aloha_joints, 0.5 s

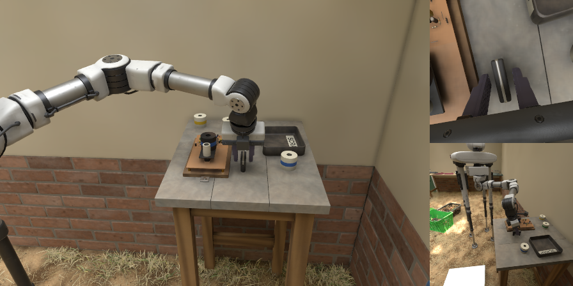R joints -40 99 96 83 99 92 -112, 854 50 37, 13 30 -94, 93 -36 1, 32. Torso joints 542. Camera 590 -670 496, 21 85 -47, 97 -26 -3
[-0.690, 1.723, 1.676, 1.448, 1.720, 1.602, -1.956, 0.29, 0.542]

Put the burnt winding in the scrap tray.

[-0.778, 1.815, 1.571, 1.533, 1.665, 1.665, -1.844, 0.60, 0.541]
